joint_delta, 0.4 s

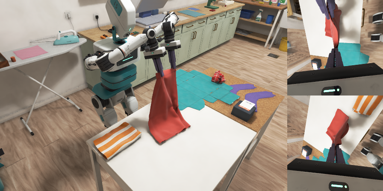R joints 114 19 -75 91 -85 100 150, 482 -27 478, 36 10 -93, -90 -23 -37, 5. L joints 142 32 -110 100 116 -79 -24, 474 113 478, 37 -7 -93, -93 -6 -37, 3. Torso joints 322. Base. Camera 1136 -898 1099, -55 60 -59, 72 69 3

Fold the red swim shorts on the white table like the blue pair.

R505499503498503504499495 L504499504496503494500497 B500500500
